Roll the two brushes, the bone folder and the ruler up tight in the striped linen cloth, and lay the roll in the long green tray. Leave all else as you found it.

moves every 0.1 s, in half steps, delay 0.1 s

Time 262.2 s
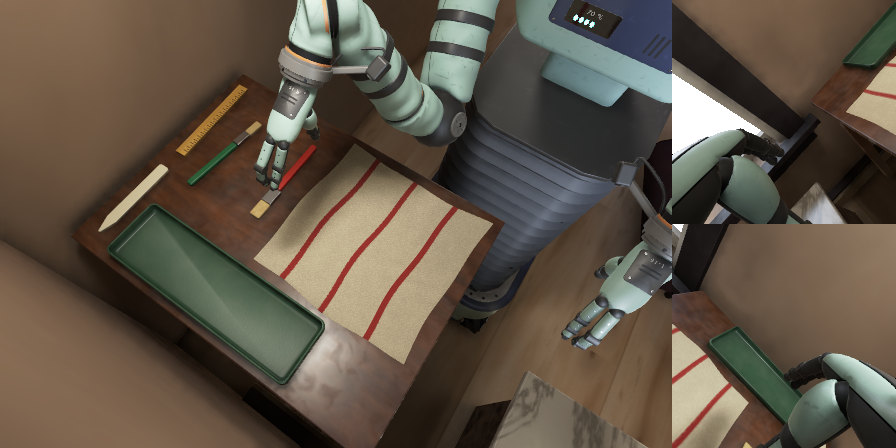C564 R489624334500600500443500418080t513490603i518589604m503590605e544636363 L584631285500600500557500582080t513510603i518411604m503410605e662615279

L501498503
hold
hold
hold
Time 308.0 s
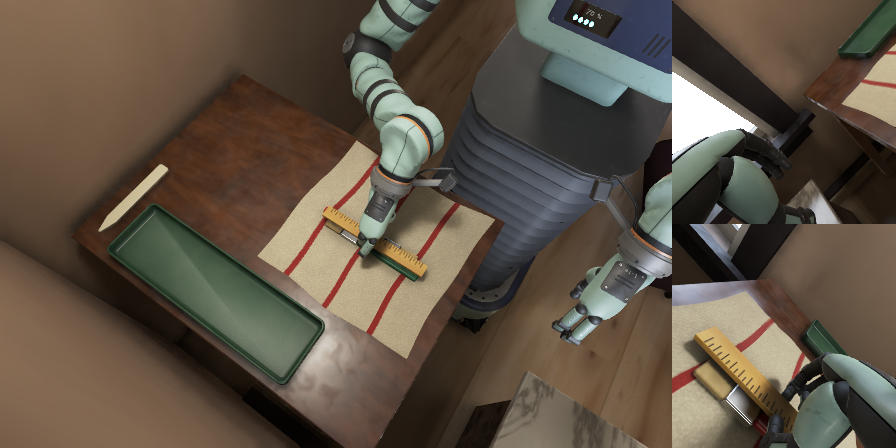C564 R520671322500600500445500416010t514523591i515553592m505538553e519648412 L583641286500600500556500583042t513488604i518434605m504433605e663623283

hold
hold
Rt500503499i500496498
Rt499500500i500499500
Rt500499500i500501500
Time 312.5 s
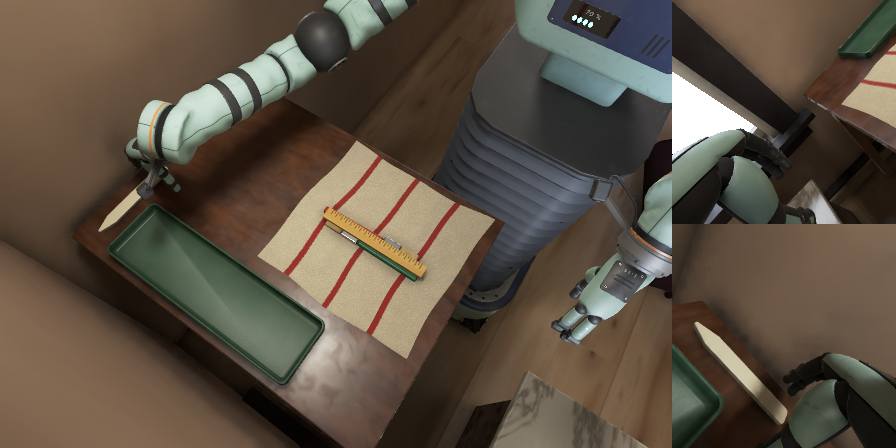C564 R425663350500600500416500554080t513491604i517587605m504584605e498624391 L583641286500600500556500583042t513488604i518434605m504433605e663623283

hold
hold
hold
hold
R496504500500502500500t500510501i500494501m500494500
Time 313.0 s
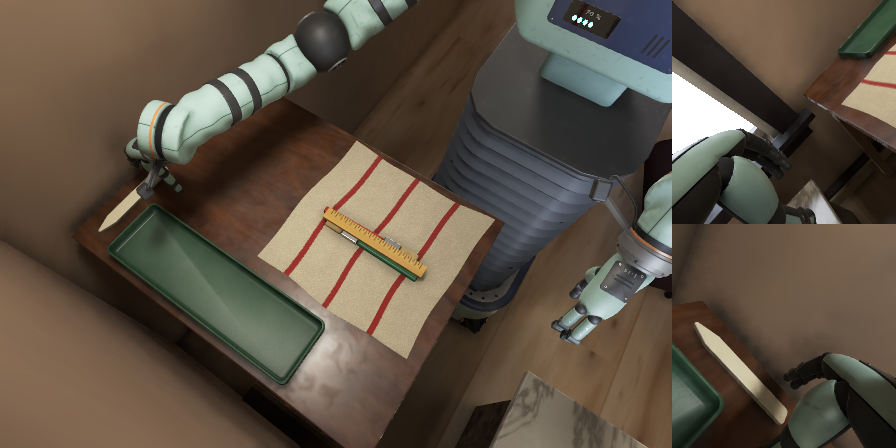C564 R425663350500600500416500554080t513489603i518589604m504589605e498624391 L583641286500600500556500583042t513488604i518434605m504433605e663623283

R488512501t500516501i500489501m500488500
R486514502i500488500m500488500
R485514504499502502500t500505500m500494500
R489512504t500502500i500500499m500495500
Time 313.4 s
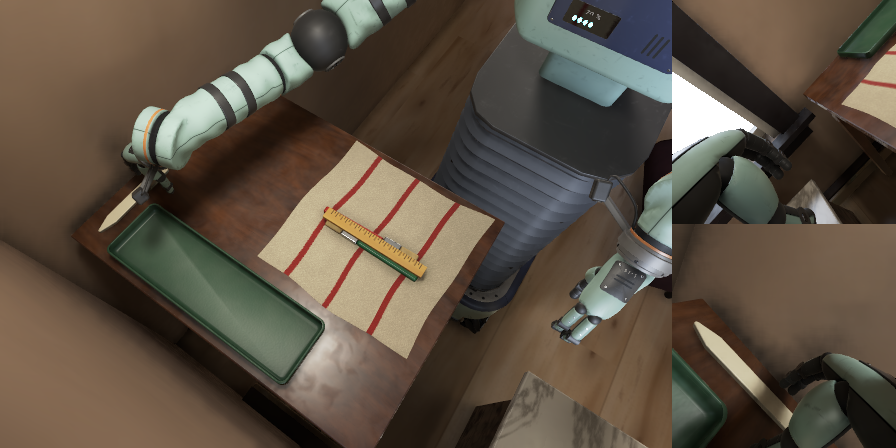C564 R421667350500600500417500556059t513504604i518575605m504577605e497621389 L583641286500600500556500583042t513488604i518434605m504433605e663623283

R495510502t500502500i501500500m500499500
R499508502t500501500i500498500m500497500
R502508501
R502508501
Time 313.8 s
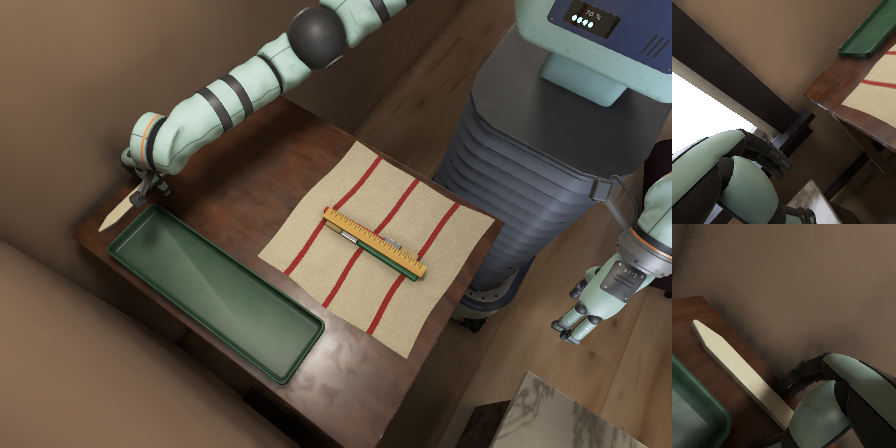C564 R420671350500600500417500556056t513505604i518574605m504574605e496620387 L583641286500600500556500583042t513488604i518434605m504433605e663623283

R504506502
R504502502
hold
R504500502
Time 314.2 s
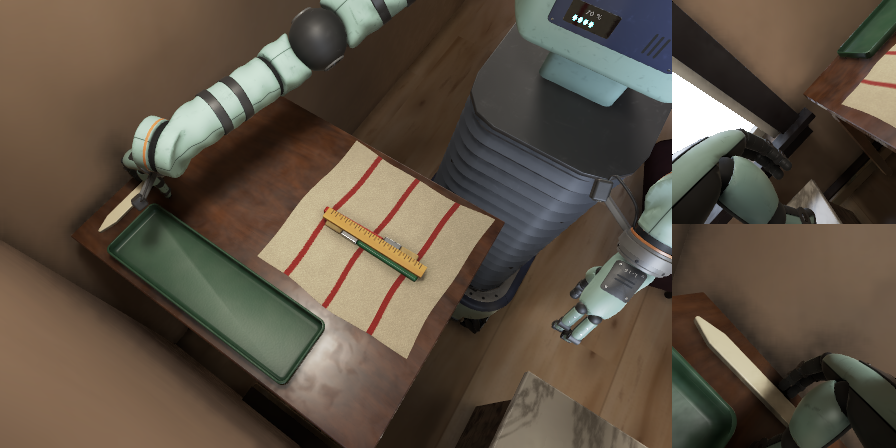C564 R420671350500600500417500556056t513505604i518574605m504574605e497620387 L583641286500600500556500583042t513488604i518434605m504433605e663623283

hold
Rt500503500i500497500m500497500
Rt500505500i500494500m500495500
hold
Rt500505500i500495500m500495500
Rt500505500i500495500m500495500
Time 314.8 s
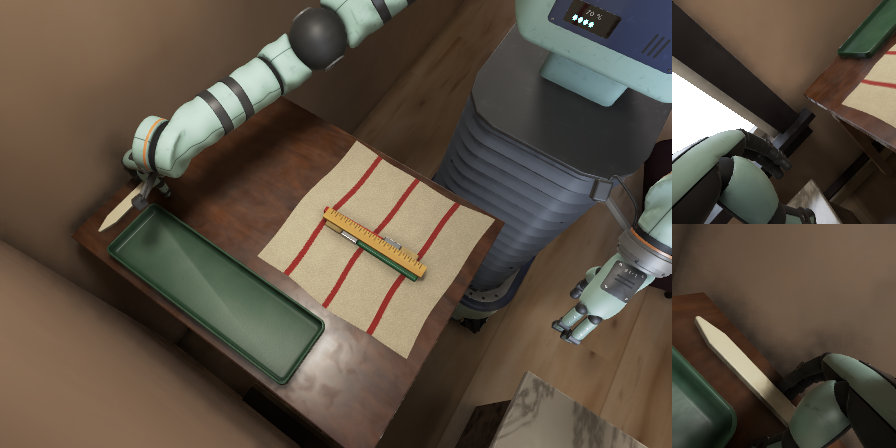C564 R420671350500600500417500556049t513508604i518569605m504570605e497620387 L583641286500600500556500583042t513488604i518434605m504433605e663623283

Rt500505500i500495500
Rt500505500i500495500m500496500
Rt500505500i500495500m500496500
Ri500495500m500496500
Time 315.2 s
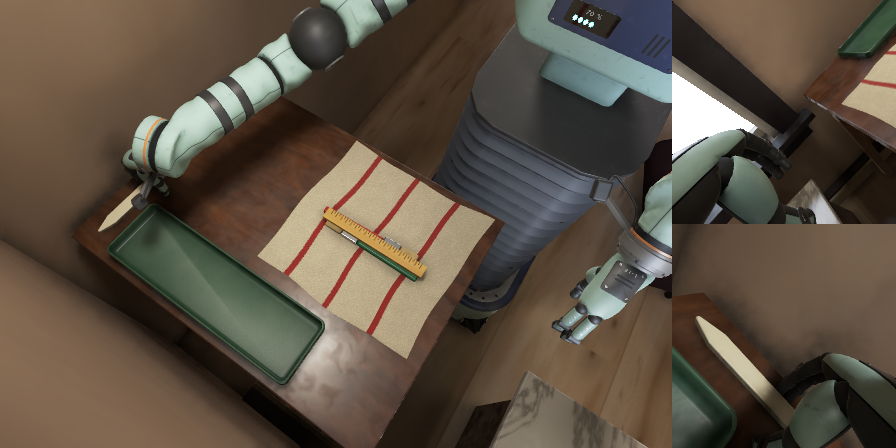C564 R420671350500600500417500556040t513512604i518565605m504565605e497620387 L583641286500600500556500583042t513488604i518434605m504433605e663623283

Rt500505500i500495500m500496500
Ri500495500m500496500
Rt500505500i500495500m500496500
Ri500495500m500496500
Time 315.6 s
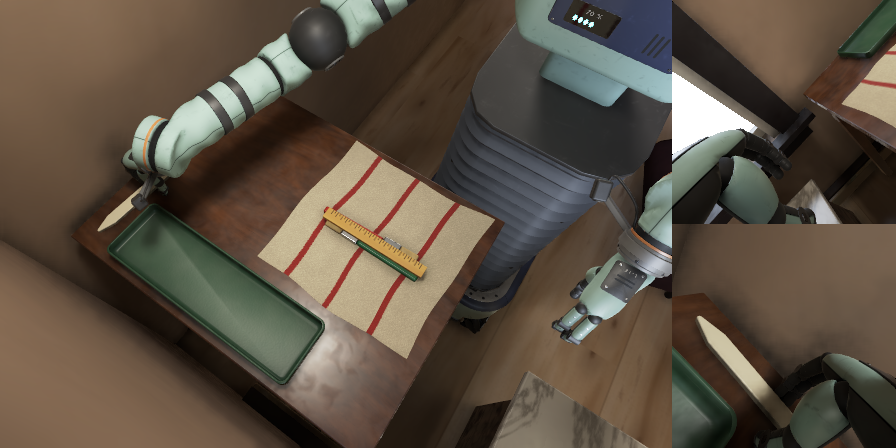C564 R420671350500600500417500556034t513515605i518562605m504560605e497620387 L583641286500600500556500583042t513488604i518434605m504433605e663623283

Rt500505500i500495500m500496500
Rt500505500i500494500m500496501
Rt500505500i500494500m500496501
R504502502t500505500i500493499m500495500
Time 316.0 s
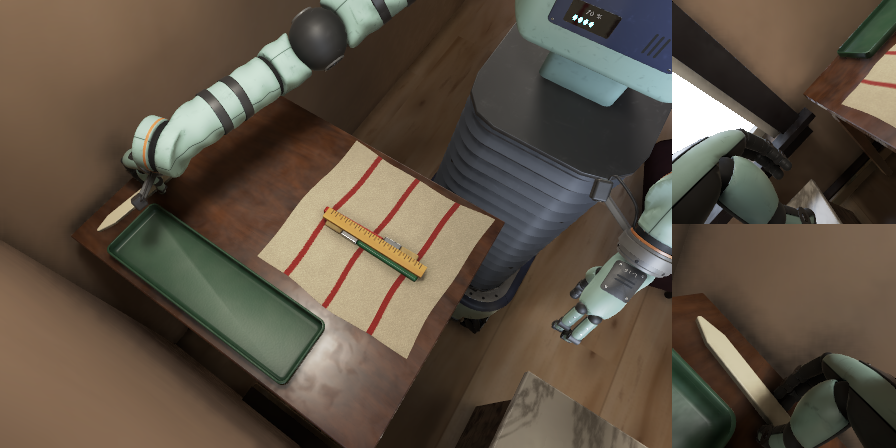C564 R420671350499600500417500556024t513520605i518559606m504555606e496620387 L583641286500600500556500583042t513488604i518434605m504433605e663623283

Rt500505500i500492500m500494500
Rt500505500m500494500
Rt500501500i500498500m500499500
Rt500506498i500496498m500498498
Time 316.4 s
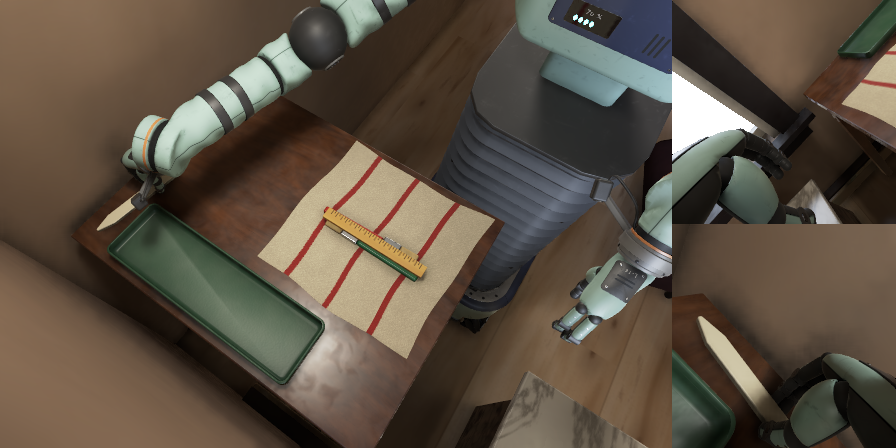C564 R420671350499600500417500556019t513522605i518554606m504552606e496620387 L583641286500600500556500583042t513488604i518434605m504433605e663623283

Rt501512497i500493497m500497498
Rt501515496i500491497m500495498
hold
Rm500494498
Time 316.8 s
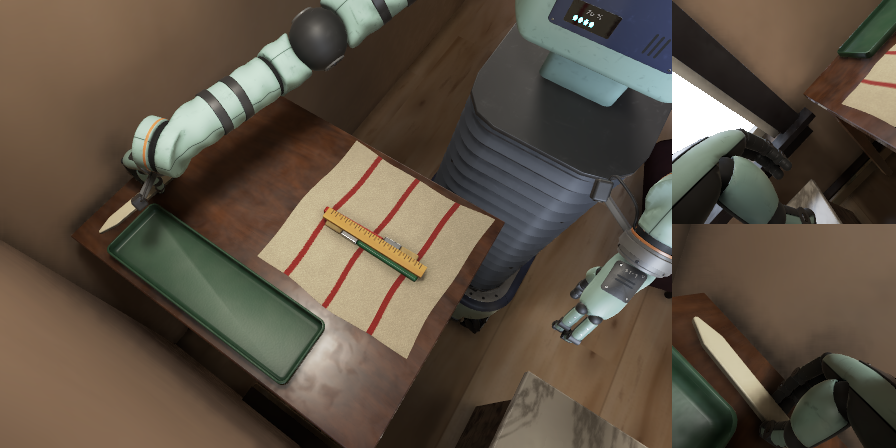C564 R420671350500600500417500556017t512523604i518553605m504552605e497620387 L583641285500600500556500583042t513488604i518434605m504433605e663623283

hold
hold
R517500517
R530498530
R536492537
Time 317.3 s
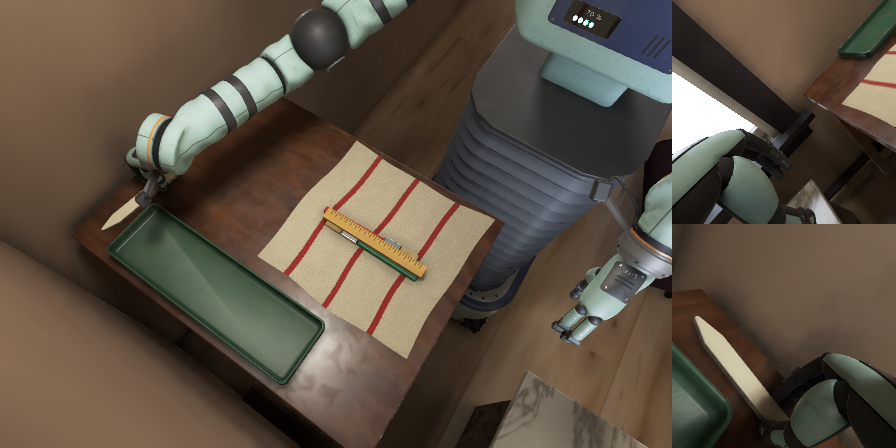C564 R424671354500600500417500556017t513523605i518553605m504552605e498625392 L583641285500600500556500583042t513488604i518434605m504433605e663623283

R539484536
R547472531e521536536
R552460526e524534529
R547458522e524530515
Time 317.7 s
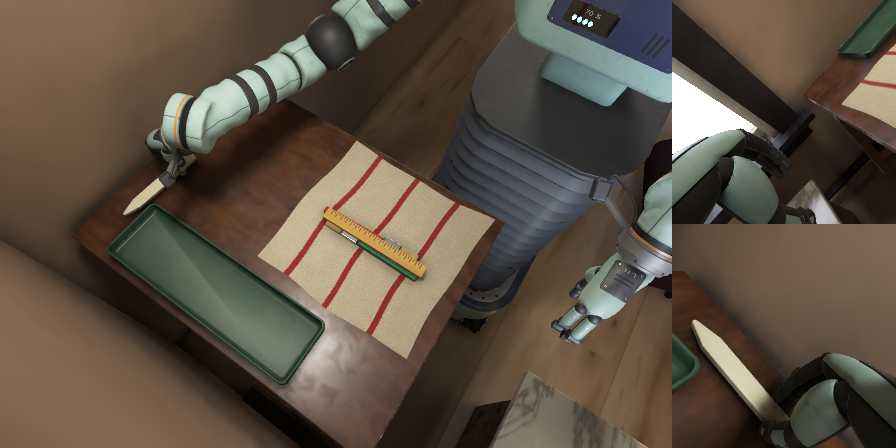C564 R433666360500600499417500556017t513523605i518553605m504552605e503634401 L583641286500600500556500583042t513488604i518434605m504433605e663623283

R541464517
R524476509
hold
hold
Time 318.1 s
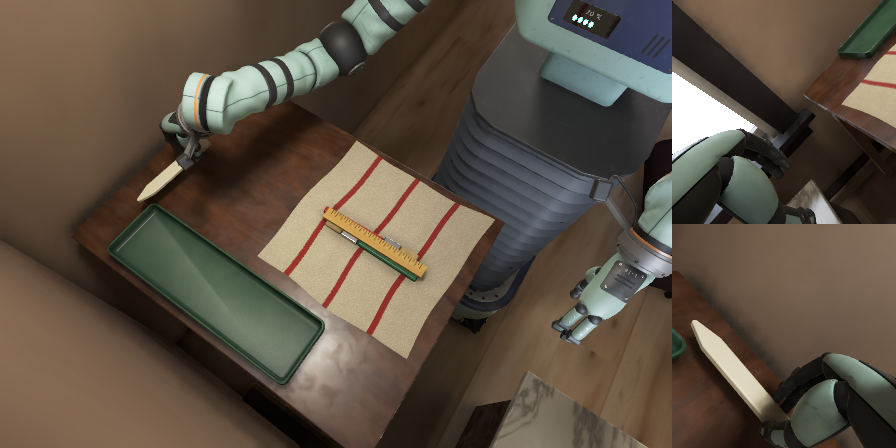C564 R438661362500600499417500556017t513523605i518553605m504552605e507638402 L583641285500600500556500583042t513488604i518434605m504433605e663623283

hold
R527494490500484500500
R554494479500468500500
R568494472500460500500
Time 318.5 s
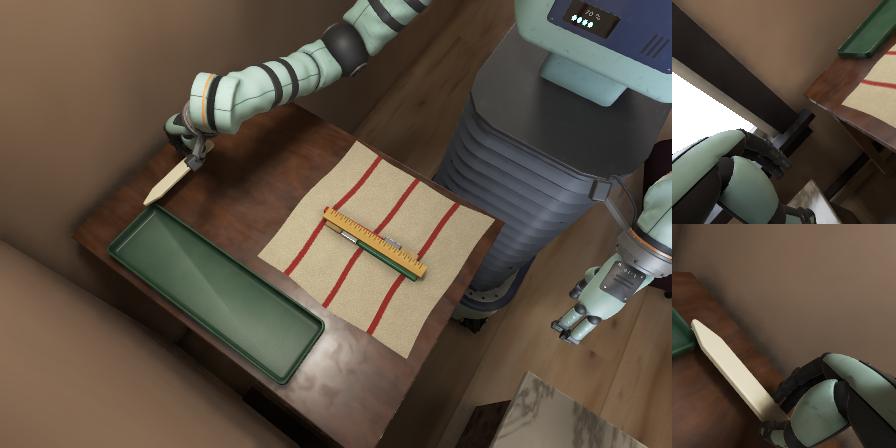C564 R443661359500600500411500545017t513523605i518553605m504552605e509641404 L583641286500600500556500583042t513488604i518434605m504433605e663623283

R574494468500454500500e521522532
R577494467500452500500e517516534
R577496467501452498500e515514529
R575494467501452498500e512510526
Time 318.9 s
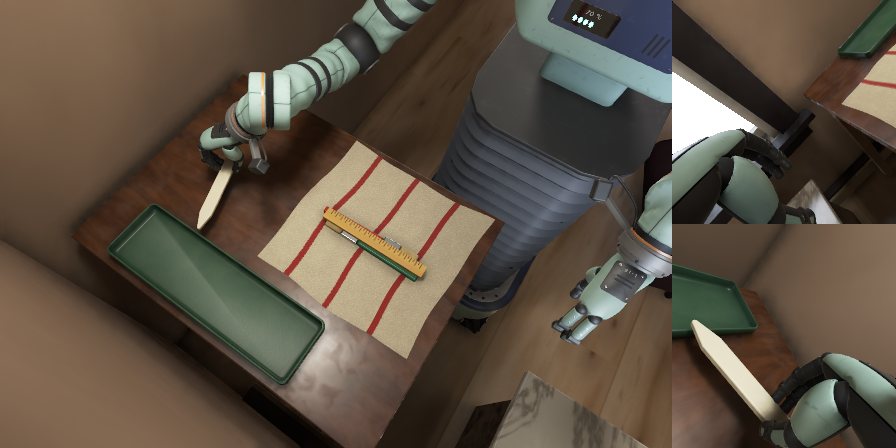C564 R460661352499600500401499511017t513523605i518553605m504552605e514645411 L583641286500600500556500583042t513488604i518434605m504433605e663623283

R576494465499452497500e509508524
R578494466499452497500
R577496467500452500500
R575494467498452499500t502515496m500495498
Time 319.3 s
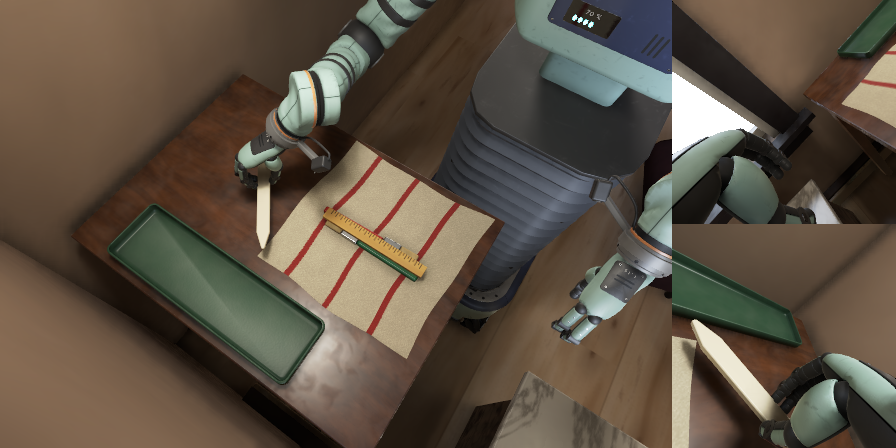C564 R476660344499600501403499475017t513523605i518553605m504552605e516647416 L583641286500600500556500583042t513488604i518434605m504433605e663623283

R578494466499450497500e494496513
R577496467501450498500e491494509
R575496467501452498500e491494505
R576494465499452497500
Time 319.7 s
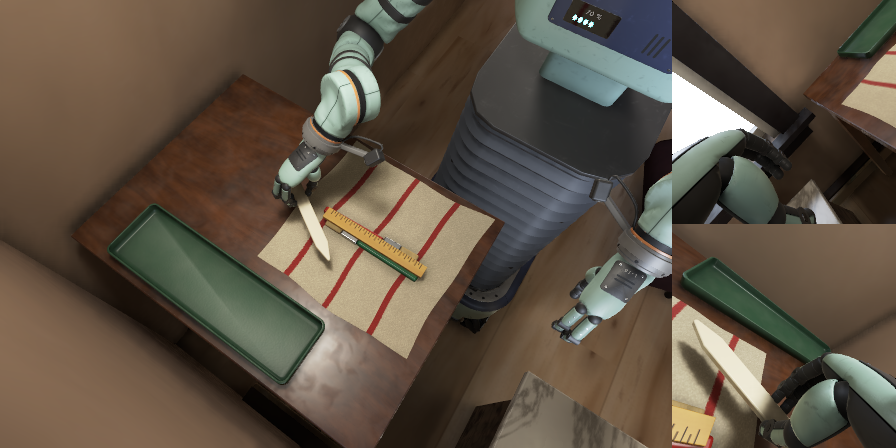C564 R493660337500600501419500441017t513523605i518553605m504552605e515646418 L583641286500600500556500583042t513488604i518434605m504433605e663623283

R577494467498452499500
R574496468498452499500
R569500470499454497500
R552514478499466497500
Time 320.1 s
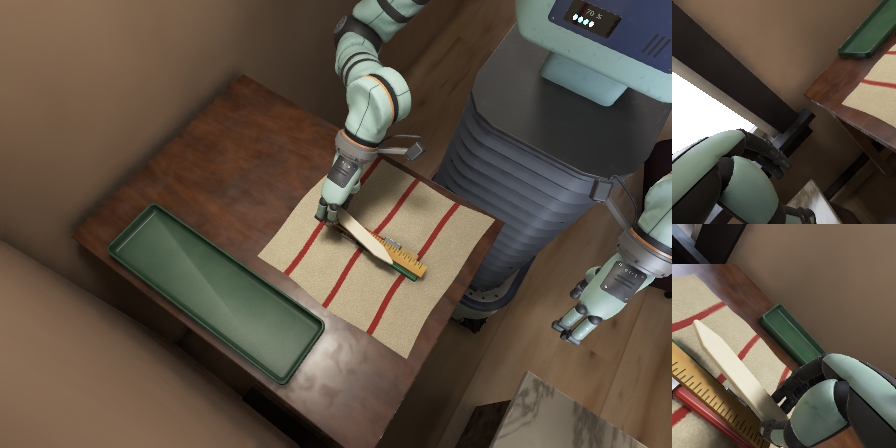C564 R510660329500600500447500415017t513523605i518553605m504552605e514645417 L583641285500600500556500583042t513488604i518434605m504433605e663623283

R531528486500480500500
R514528493
R504520500
R501508503
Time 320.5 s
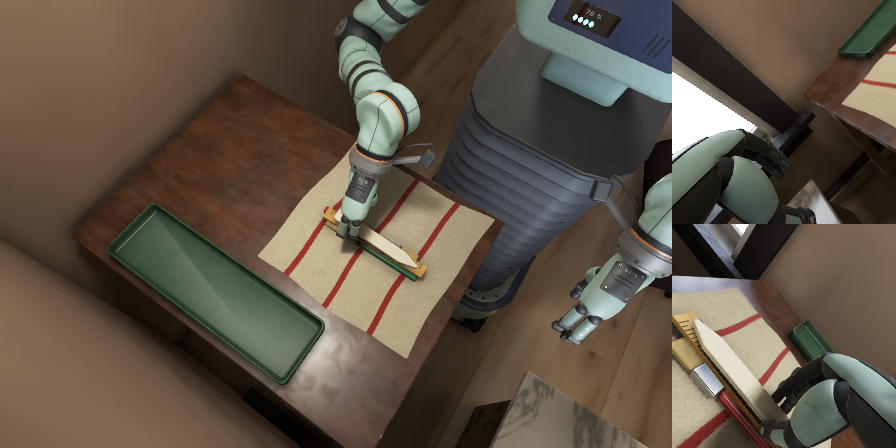C564 R513666327500600501452500412017t513523605i518553605m504552605e515646418 L583641285500600500556500583042t513488604i518434605m504433605e663623283

R501500503498500499500
hold
hold
Rt501511497i499493498m500496498 Lt500502500i500497500m500498500
Rt500504499i500498499m500499499
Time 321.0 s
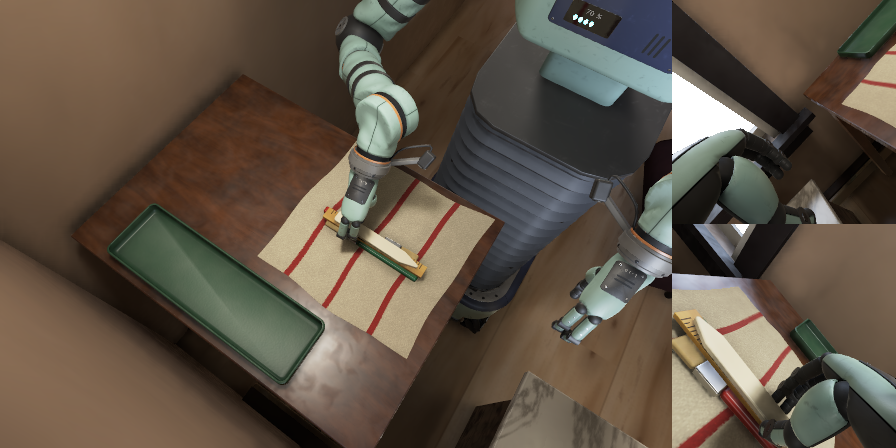C564 R513666328500600500452500412017t513523605i518553605m504552605e515646418 L583641285500600500556500583043t513489604i518433605m504433605e663623283

Rt500499500i500501500m500501500 Li500498500m500498500
Rt500499500i500501500m500501500
Rt500498500i500502500m500502500
Rt500498500i500502500m500503500
Rt500495500i500506500m500507500
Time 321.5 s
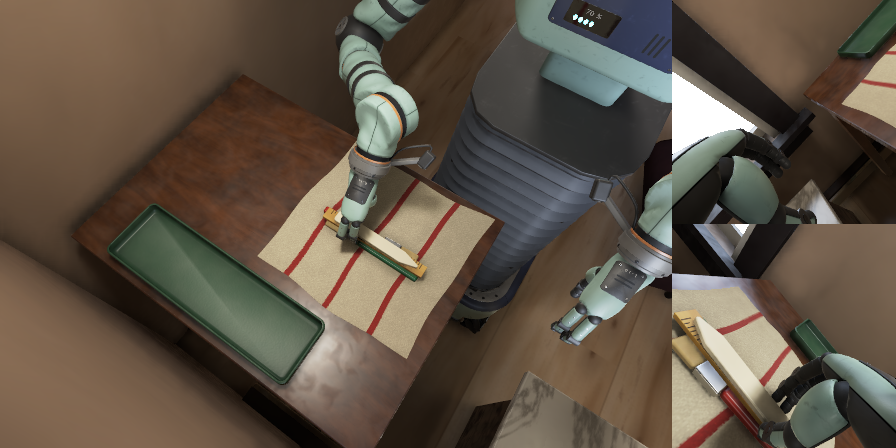C564 R513666328500600500452500412022t513521605i518556605m503554605e515646418 L583641285500600500556500583046t513490604i518431605m504431605e663623283

Rt500490500i500510500m500512500
Rt500490500i500512500m500513500
Rm500509500
hold
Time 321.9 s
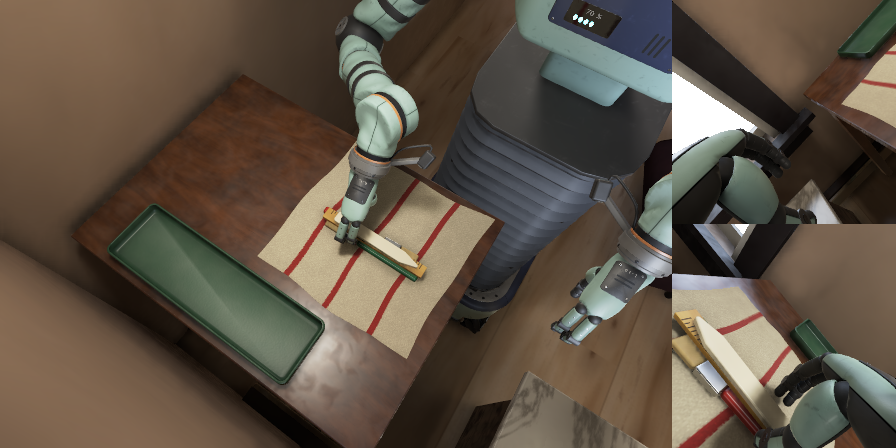C564 R513666328500600500452500412043t513511605i518567605m503567605e515646418 L583641285500600500556500583046t513490604i518431605m504431605e663623283

hold
hold
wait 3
R502494501 L497498501
R502482501 L478506501
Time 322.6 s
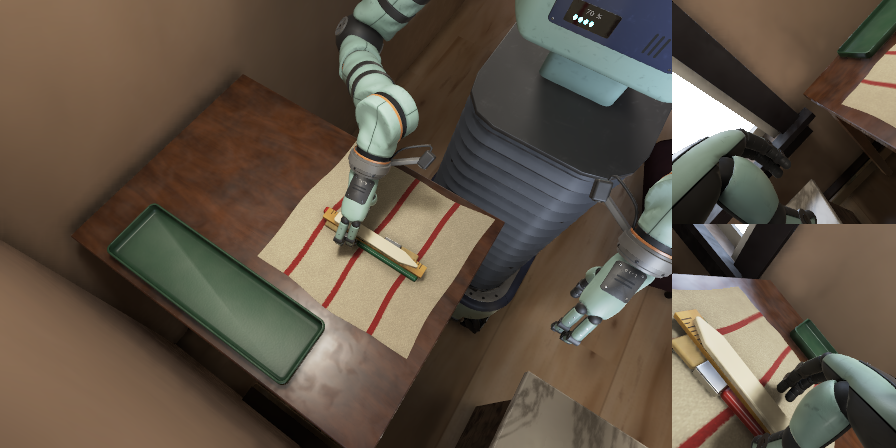C564 R513666328500600500452500412047t513509605i518569605m503569605e515646418 L583641285500600500556500583046t513490604i518431605m504431605e663623283

R497472501 L453516500
R480470495500502500500 L431526497
R464472488500504500500 L414532495
R445486481500504500500 L407536496
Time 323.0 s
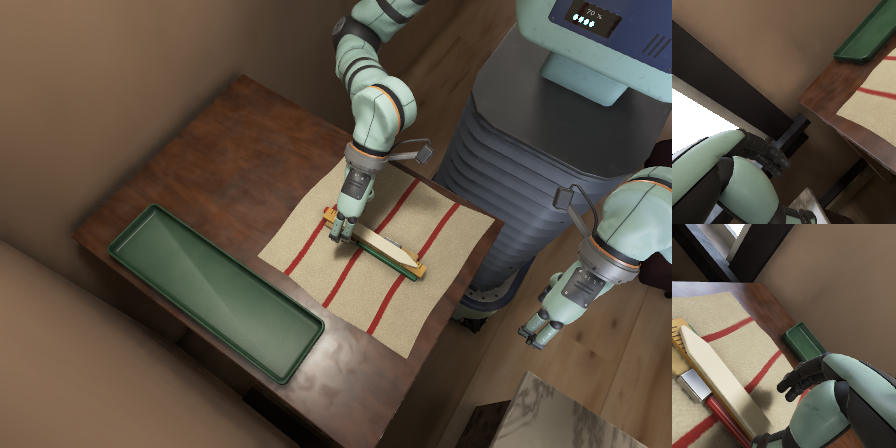C564 R507660325500600500451500413047t513509605i518569605m503569605e512644415 L565649284500600500556499583046t513490604i518431605m504431605e650627285

R431500479500506500500 L407536496
R424506478500508500500 L407534496
R427506477499508502500 L409534497
R431504477499506502500 L409534497
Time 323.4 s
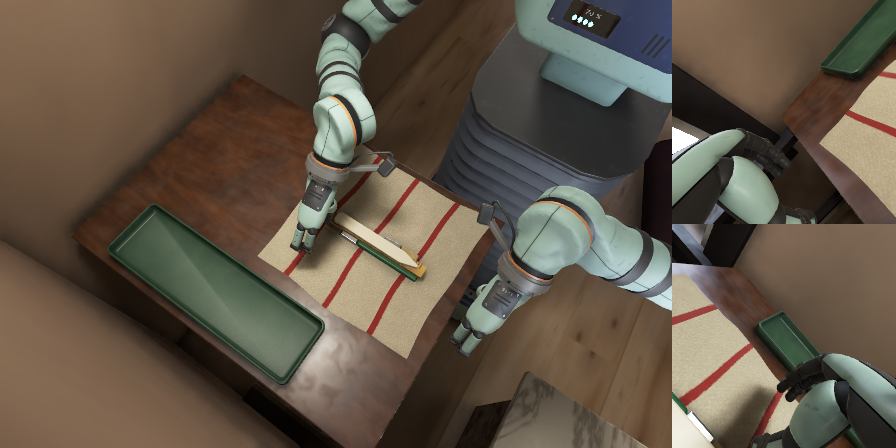C564 R492662321501600500447501415047t513509605i518569605m503569605e507640411 L547656283501600500556499583046t513490604i518431605m504431605e632627289

R437504479499506502500 L413532497
R450504483 L429526496
R466500488499504502500 L448518498
R485498495 L474508499
